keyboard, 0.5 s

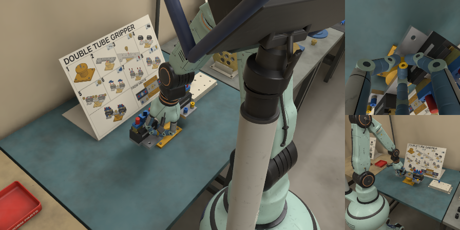R 21 791 756, -14 99 9, -78 -16 61, 9, tips 0 -12 146, 11 6 146, -11 6 147. Base. Camera 889, 6 69 72, 100 -8 0

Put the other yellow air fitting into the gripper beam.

> f6 x9 middle 1 -1 -1
